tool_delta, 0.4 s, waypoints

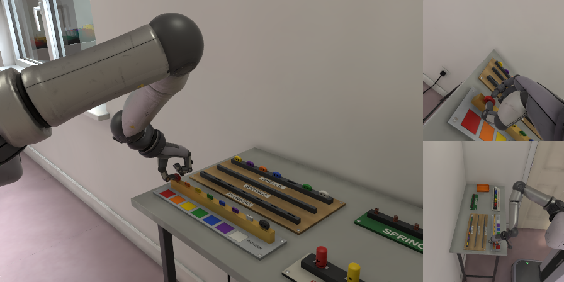R -101 451 885, 8 100 6, 82 -10 57, 5, tips 15 26 90, 15 52 92, 5 37 60, -8 34 53. Base. Camera 1265, -2 38 93, 100 5 0

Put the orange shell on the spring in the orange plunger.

R499500496500500500501t500500500i500500500m500500501r500500502 B500500500
